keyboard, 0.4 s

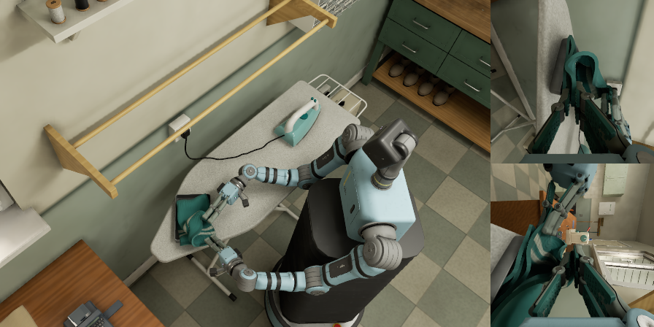R -18 1567 775, -60 18 -78, -11 -98 -14, 4. L -6 1626 708, -54 37 76, -22 -93 30, 6. Camera 2571, 6 84 54, 100 -7 0

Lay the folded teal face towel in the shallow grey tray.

R> z2 L> d1 r1 s2 z30
